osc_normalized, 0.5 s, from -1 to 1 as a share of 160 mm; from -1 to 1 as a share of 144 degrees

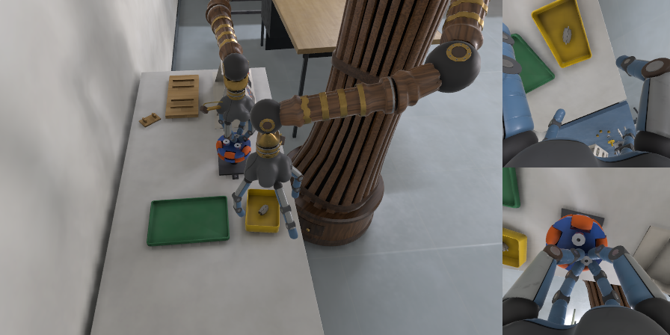R 616 -131 124, 0 0 -100, -96 -28 0, 17, tips 0 -18 177, 18 0 178, 0 18 178, -18 0 177. L 791 177 183, 7 15 -99, -92 39 -1, 148, tips 0 84 179, 146 0 158, 0 -84 179, -146 0 157. Base. Camera 1259 536 991, -49 -45 -75, -69 72 2

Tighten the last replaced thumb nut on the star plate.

[-0.003, 0.000, -0.005, 0.003, -0.001, -0.387, 0.98, 0.000, 0.000, 0.000, 0.000, 0.000, 0.000, 0.000, 0.000, 0.000, 0.000, 0.000, 0.000, 0.000, 0.000, 0.000, 0.000, 0.000, 0.000, -0.52, 0.000, 0.000, 0.000, 0.000, 0.000, 0.000, 0.000, 0.000, 0.000, 0.000, 0.000, 0.000, 0.000, 0.000, 0.000]
